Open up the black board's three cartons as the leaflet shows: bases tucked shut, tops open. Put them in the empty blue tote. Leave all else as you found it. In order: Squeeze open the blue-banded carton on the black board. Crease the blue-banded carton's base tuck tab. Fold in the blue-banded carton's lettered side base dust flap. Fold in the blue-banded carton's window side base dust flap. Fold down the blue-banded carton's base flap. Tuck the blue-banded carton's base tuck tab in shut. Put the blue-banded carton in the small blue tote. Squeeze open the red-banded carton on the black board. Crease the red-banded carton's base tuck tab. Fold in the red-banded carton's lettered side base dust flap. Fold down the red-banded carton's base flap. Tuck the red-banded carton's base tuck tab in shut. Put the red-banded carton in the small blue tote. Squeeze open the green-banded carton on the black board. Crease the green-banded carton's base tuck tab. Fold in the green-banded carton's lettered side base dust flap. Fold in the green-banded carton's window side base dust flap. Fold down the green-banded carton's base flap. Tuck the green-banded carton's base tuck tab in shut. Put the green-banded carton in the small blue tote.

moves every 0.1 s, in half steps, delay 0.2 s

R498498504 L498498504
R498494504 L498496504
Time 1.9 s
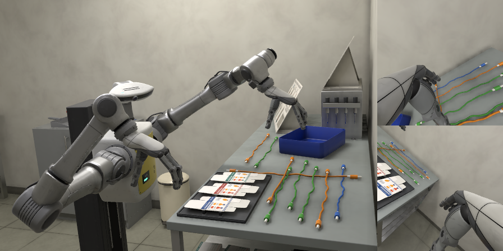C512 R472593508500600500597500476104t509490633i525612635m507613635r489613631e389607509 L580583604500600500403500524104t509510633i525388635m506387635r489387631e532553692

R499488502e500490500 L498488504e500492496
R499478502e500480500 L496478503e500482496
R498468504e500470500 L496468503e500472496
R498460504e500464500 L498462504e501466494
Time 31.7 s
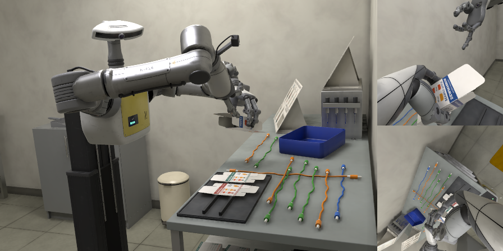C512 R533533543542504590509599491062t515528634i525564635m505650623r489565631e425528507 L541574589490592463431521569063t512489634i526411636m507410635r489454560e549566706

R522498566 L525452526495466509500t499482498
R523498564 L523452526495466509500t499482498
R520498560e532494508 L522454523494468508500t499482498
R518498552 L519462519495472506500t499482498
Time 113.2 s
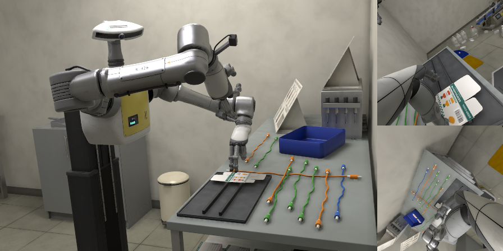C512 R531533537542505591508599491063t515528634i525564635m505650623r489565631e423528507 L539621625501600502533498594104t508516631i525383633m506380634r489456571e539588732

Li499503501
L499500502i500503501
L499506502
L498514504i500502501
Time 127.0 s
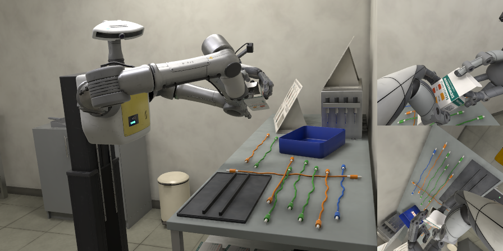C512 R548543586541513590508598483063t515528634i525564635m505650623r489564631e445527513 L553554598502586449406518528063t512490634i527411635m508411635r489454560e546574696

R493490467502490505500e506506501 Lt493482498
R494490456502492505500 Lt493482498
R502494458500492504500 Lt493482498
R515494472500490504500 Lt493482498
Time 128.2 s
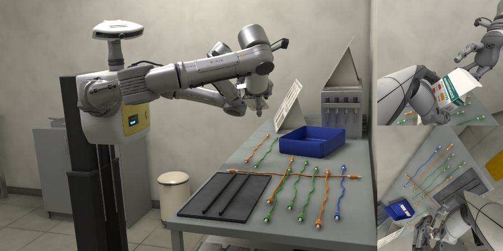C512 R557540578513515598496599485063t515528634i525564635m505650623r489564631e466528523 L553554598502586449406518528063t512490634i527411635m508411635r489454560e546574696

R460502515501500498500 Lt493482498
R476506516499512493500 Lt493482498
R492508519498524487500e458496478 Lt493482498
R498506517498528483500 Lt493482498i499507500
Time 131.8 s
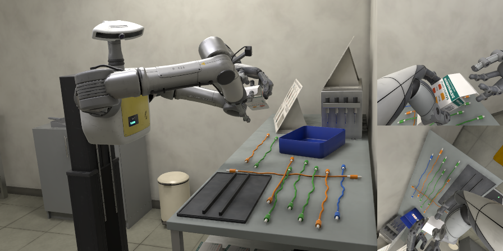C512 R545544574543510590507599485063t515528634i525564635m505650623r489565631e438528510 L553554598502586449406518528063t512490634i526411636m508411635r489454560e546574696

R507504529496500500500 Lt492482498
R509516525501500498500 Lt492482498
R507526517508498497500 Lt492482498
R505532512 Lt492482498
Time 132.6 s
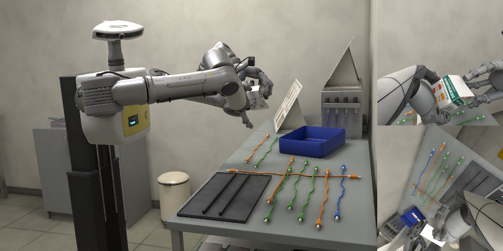C512 R548551579543507590508599488063t515528634i525564635m505650623r489565631e441533510 L553554598502586449406518528063t512490634i526411636m508411635r489454560e546574696

R502504513514498494500 Lt492482498
R501500512517498493500 Lt492482498
R500500509517498493500 Lt492482498
R499498506514500496500 Lt492482498
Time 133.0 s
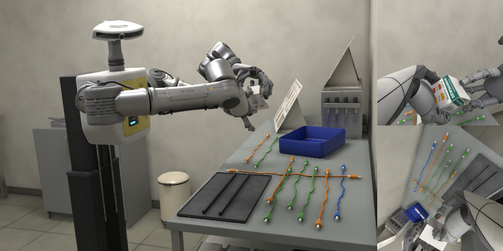C512 R549554582541497591512599498063t515528634i525564635m505650623r489565631e442539510 L553554598502586449406518528063t512490634i526411636m508411635r489454560e546574696

R499494506508500497500 Lt492482498
R498486504497500501500 Lt492482498
R495478502489502503500 Lt492482498
R494476499481502506500 Lt492482498
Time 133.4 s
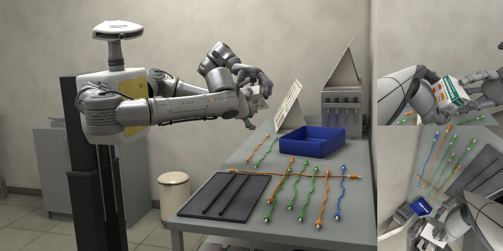C512 R549553583540487591515599508063t515528634i525564635m505650623r489565631e442545510 L553554598502586449406518528063t512490634i526411636m508411635r489454560e546574696

R493476496477502508500 Lt492482498
R493474496476504508500 Lt492482498
R494476499476504508500 Lt492482498
R495482504476502508500 Lt492482498
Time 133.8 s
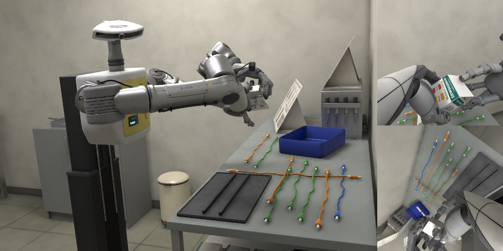C512 R548549582542499591511599496063t515528634i525564635m505650623r489565631e442536510 L553554598502586449406518528063t512490634i526411636m508411635r489454560e546574696

R500490509477502508500 Lt492482498
R502498513477504510500 Lt492482498
R504502514476504508500 Lt492482498
R505502516478502507500 Lt492482498
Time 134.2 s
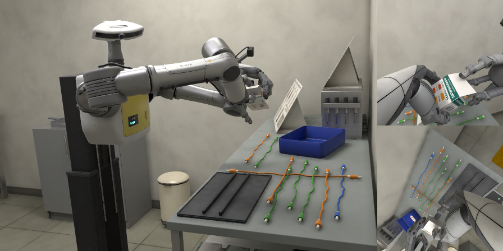C512 R548547582543517588505598479063t515528634i525564635m505650623r489565631e444527512 L553554598502586449406518528063t512490634i526411636m508411635r489454560e546574696

R502502517484502505500 Lt492482498
R501504512 Lt492482498
R498508504500500500500 Lt492482498
R497508496507498499500 Lt492482498
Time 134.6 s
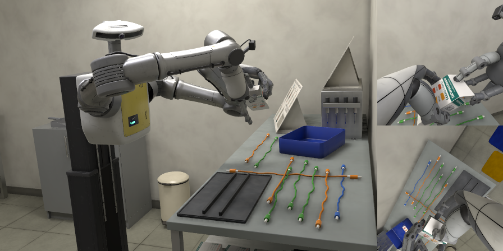C512 R549548584544533584500593464063t515528634i525564635m505650623r489565631e449520516 L553554598502586449406518528063t512490634i526411636m508411635r489454560e546574696

R496508491514498496500e491520491 Lt492482498
R491504482516498495500 Lt492482498
R488498476514498494500 Lt492482498
R491494482509498496500 Lt492482498
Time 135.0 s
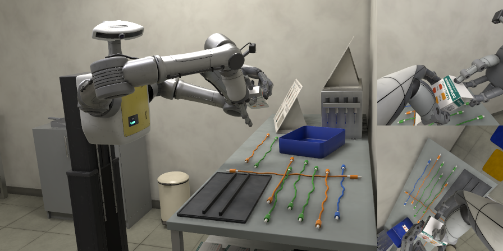C512 R549550583544528585501595468064t515527634i525564635m505650623r489565631e447522514 L553554598502586449406518528063t512490634i526411636m508411635r489454560e546574696

Lt493482498
Lt493482498
Lt493482498
Lt493482498
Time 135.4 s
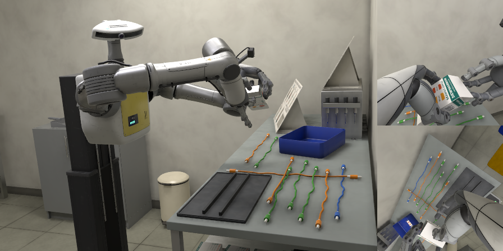C512 R547549579543521588503597475063t515528634i525564635m505650623r489565631e443526512 L553554598502586449406518528063t512490634i526411636m508411635r489454560e546574696

Lt493482498
R494506503503500499500 Lt493482498
R489520503508500497500 Lt493482498
R490522506512500495500 Lt493482498
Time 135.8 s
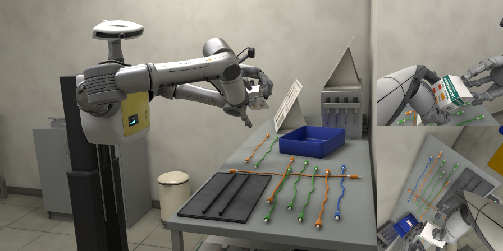C512 R547549579543521588503597475063t515528634i525564635m505650623r489565631e443526512 L553554598502586449406518528063t512490634i526411636m508411635r489454560e546574696

R497516510511500497500 Lt493482498
R503512515508500497500 Lt493482498
R506508519505498498500 Lt493482498
R506508519 Lt493482498
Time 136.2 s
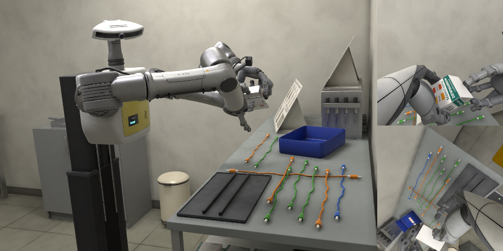C512 R546553580544514589506598482063t515528634i525564635m505650623r489565631e441530511 L553554598502586449406518528063t512490634i526411636m508411635r489454560e546574696

R503506515501500498500 Lt493482498
R501506514 Lt493482498
R503506515 Lt493482498
R502504513 Lt493482498
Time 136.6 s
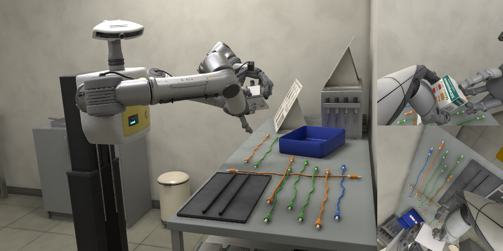C512 R548555583543511590507599485063t515528634i525564635m505650623r489565631e443533511 L553554598502586449406518528063t512490634i526411636m508411635r489454560e546574696

Lt493482498
Lt493482498
R499500506 Lt493482498
Lt493482498
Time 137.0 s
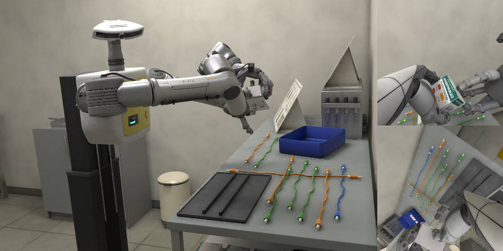C512 R548556584543510589507599485064t515527634i525564635m505650623r489565631e444533511 L553554599502586449406518528063t512490634i526411636m508411635r489454560e546574696

R498498504 Lt493482498
R496492500497500501500 Lt493482498
R490482485496500503500 L500498504t493482498m501508499
R483472464496500503500 L507498513503500499500t493482498
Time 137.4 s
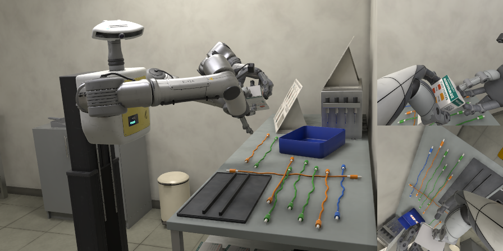C512 R548556584543510590507599485064t515527634i525564635m505650623r489565631e443533511 L553554598502586449406518528063t512490634i526411636m508411635r489454560e546574696

R477464445 L515498524503502499500t493482498
R472460433500500500500 L523498537505504498500t493482498
R468460422503500499500e457490491 L536500553505504498500t493482498m499509498
R468458420505498498500 L549500566508504497500t493482498
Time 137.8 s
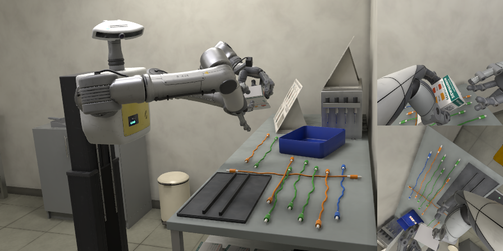C512 R545551576543512589506598484063t515528634i525564635m505650623r489565631e439531510 L555554600502587450406518529063t512490634i527411636m509411635r489454560e546574698

R468458420505498498500 L556502575510506498500t493482498
R469458418505498498500 L559500581510506498500t493482498
R469460421505498498500 L561500582511506497500t493482498
R470462423505500498500 L561500582511506497500t493482498
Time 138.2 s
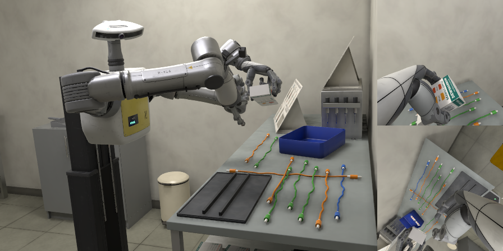C512 R538542558543509590506599487063t515528634i525564635m505650623r489565631e429529508 L565554614501590456407518533063t512490634i527411636m508411635r489454560e547573711

R475468435 L561502582511506497500t493482498
R480476456503498499500 L562500584509506496500t493482498
R489486478 L560500584509506496500t493482498
L563502583511506497500t493482498
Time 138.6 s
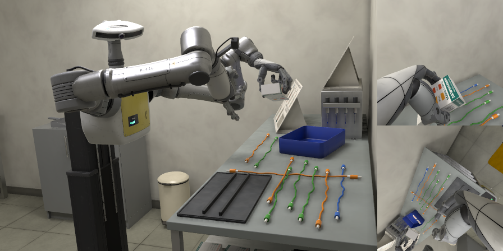C512 R532534541543506590507599490063t515528634i525564635m505650623r489565631e424528507 L579555631501593463410517539063t512490634i527411636m508411635r489454560e546572727

L561502582511506497500t493482498
L561500582511506497500t493482498
L559500581511504497500t493482498
L559500581509504496500t493482498
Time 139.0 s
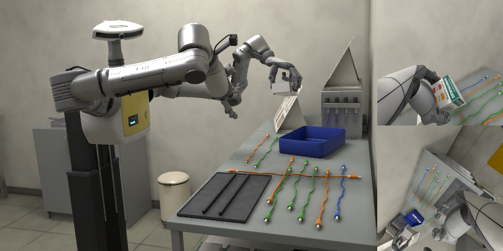C512 R531533538542505591508599491063t515528634i525564635m505650623r489565631e423528507 L592556649501595470412515545063t512490634i527411636m508411635r489454560e544569740

L559502581511506497500t493482498
L561502582511506497500t493482498
L561500582511506497500t493482498
L559500581511506497500t493482498
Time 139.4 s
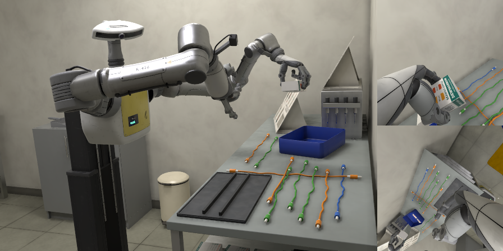C512 R531533538542505591508599491063t515528634i525564635m505650623r489565631e423528507 L606557667502598478415513550063t512490634i527411636m508411635r489454560e541565749

L559500581509506496500t493482498
L559502581509506496500t493482498
L558502578512504495500t493482498
L556500575512504495500t493482498
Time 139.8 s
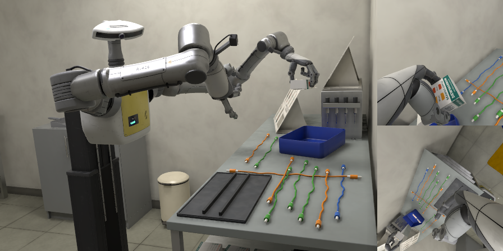C512 R531533538542505591508599491063t515528634i525564635m505650623r489565631e423528507 L620557685503599485418511556063t512490634i527411636m508411635r489454560e540560753

R497498501 L547500565509504496500t493482498
L537500554506504497500t493482498
L529500540506502497500t493482498
L517498527t493482498
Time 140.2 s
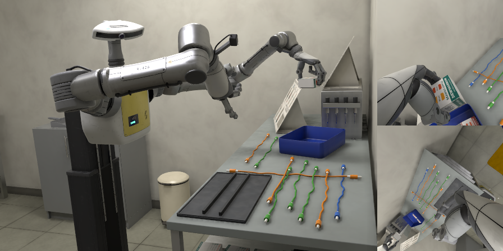C512 R531533538542505590508599491063t515528634i525564635m505650623r489565631e423528507 L632558702504600492420508560063t512490634i527411636m508411635r489454560e541554752

L507498513504500497500t493482498
L500498504t493482498
Lt493482498i500507499
L497498501500500500500t493482498
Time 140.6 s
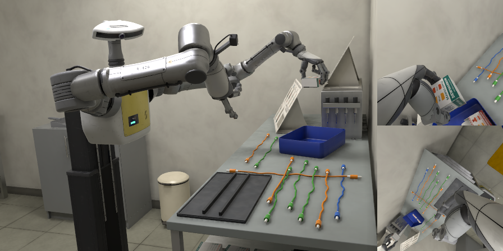C512 R531533538542505591508599491063t515528634i525564635m505650623r489565631e423528507 L637558708506600495421507561063t512490634i527411636m508411635r489454560e542551751

Lt493482498
Lt493482498
Lt493482498
R497498501 Lt493482498
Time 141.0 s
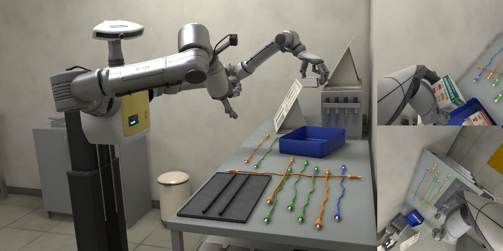C512 R531533538542505591508599491063t515528634i525564635m505650623r489565631e423528507 L637558708506600495421507561063t512490634i527411635m508411635r489454560e542551751

R496498498 L496498500t493482498i499507500
Lt493482498
Lt493482498
Lt493482498
Lt493482498
Lt493482498 B500501500
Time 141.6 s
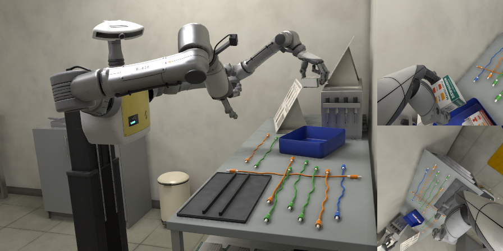C512 R531533538542505591508599491063t515528634i525564635m505650623r489565631e423528507 L637558708506600496421507561063t512490634i527411635m508411635r489454560e542551751

Lt493482498 B501509500
Lt493482498 B502524499
Lt493482498 B503539499
Lt494482498 B503547500
Lt494482498 B503547500
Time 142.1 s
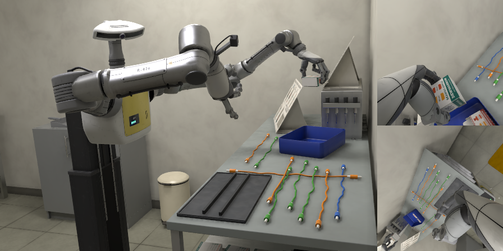C512 R532533540542504590508599491063t515528634i525564635m505650623r489565631e425528512 L638557710506600496421507561063t512490634i527411635m508411635r489454560e544551755

Lt494482498 B503540499
R490502488 Lt494482498 B502526499
Lt494482498
Lt494482498
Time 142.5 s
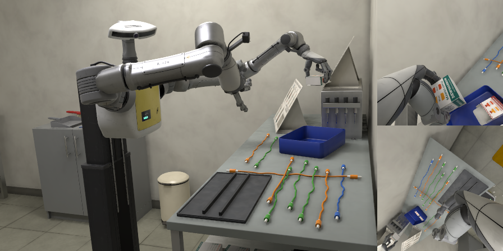C512 R542532561542506590507599490063t515528634i525564635m505650623r489565631e433528529 L648559731505600495421508561063t512490634i527411635m508411635r489454560e553551772

Lt494482498
Lt494482498
Lt494482498
Lt494482498
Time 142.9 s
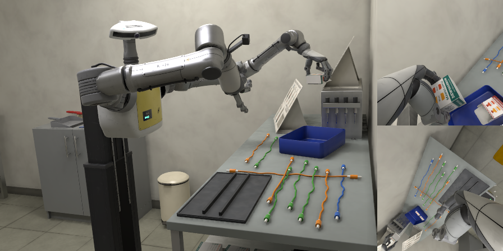C512 R541533560543505590508599491063t515528634i525564635m505650623r489565631e434528531 L648557730506600496422507562063t512490634i527411635m508411635r489454560e554551774

Lt494482498
Lt494482498
Lt494482498
Lt494482498
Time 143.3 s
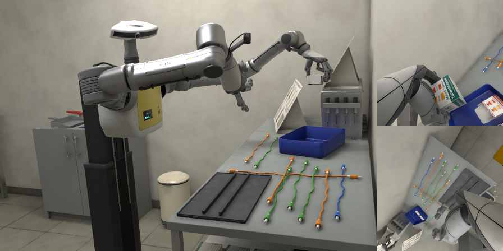C512 R542533562542505590507599491063t515528634i525564635m505650623r489565631e434528531 L649558732506600495421507561063t512490634i527411635m508411635r489454560e554551775

Lt494482498e502494496
Lt494482498e495472513
L497498501t494482498e490452528
Re511504501 Lt494482498e486442527
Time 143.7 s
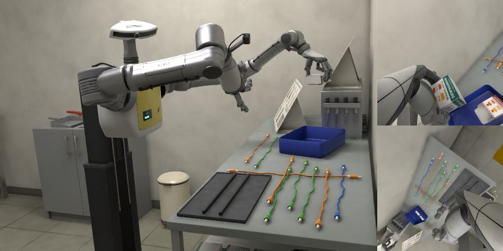C512 R542533561543505590508599491063t515528634i525564635m505650623r489565631e434528531 L648558731506600496422507562063t512490634i527411635m508411635r489454560e554551775

Lt494482498e487442520
Lt494482498e488442514
Lt494482498e488442510
Lt494482498e489444503
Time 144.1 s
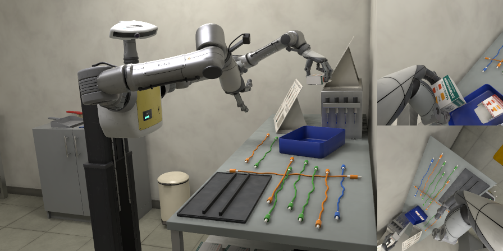C512 R542533561542505590507599491063t515528634i525564635m505650623r489565631e434528531 L648558731506600496422507562063t512490634i527411635m508411635r489454560e550539781

Lt494482498e492446498
Lt494482498e492448494
Lt494482498e495448488
Lt494482498e494452486
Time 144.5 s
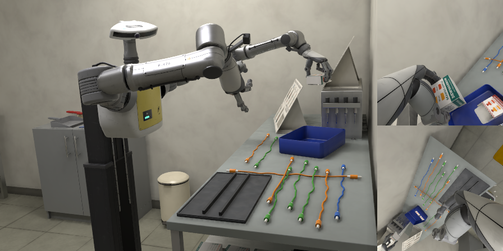C512 R542533561542505590507599491063t515528634i525564635m505650623r489565631e434528531 L648558731505600496422507562063t512490634i527411635m508411635r489454560e547527783

Lt494482498e496454482
Lt494482498e498456478
Lt494482498e498456474
Lt494482498e497456471
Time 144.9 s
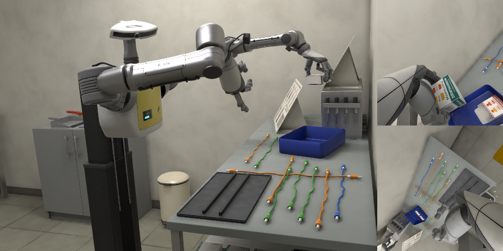C512 R542533561542505590508599491063t515528634i525564635m505650623r489565631e434528531 L648558731506600495421507562063t512490634i527411635m508411635r489454560e545515782

Lt495482498e500458466
Lt495482498e502458462
Lt495482498e504462459
Lt495482498e503464456
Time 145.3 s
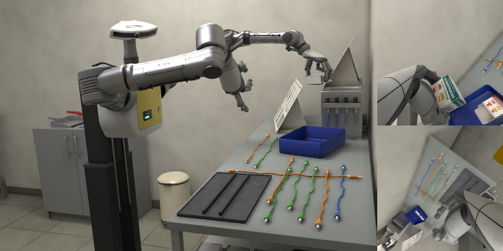C512 R542533561542505590508599491063t515528634i525564635m505650623r489565631e434528531 L648558731506600495422508561063t512490634i527411635m508411635r489454560e543505778

Lt495482498e504468454
Lt495482498e506476458
Lt495482498
Lt495482498
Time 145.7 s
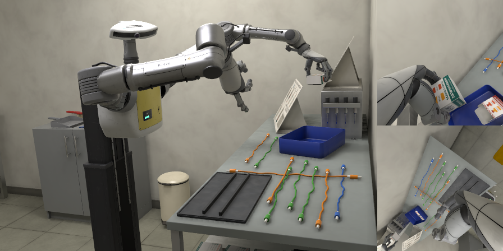C512 R542533561542505590508599491063t515528634i525564635m505650623r489565631e434528531 L648558731506600495422508562063t512490634i527411635m508411635r489454560e542497770

Lt495482498
Lt495482498
Lt495482498
L496508503t495482498
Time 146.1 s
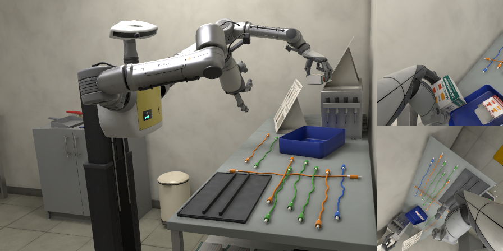C512 R542533561542505590508599491063t515528634i525564635m505650623r489565631e434528531 L648558731506600495422507562063t512490634i527411635m508411635r489454560e542495768

L496522503t495482498
L498548504t495482498e515536515
L498576504t495482498e520556526
L499594506t495482498e522566527
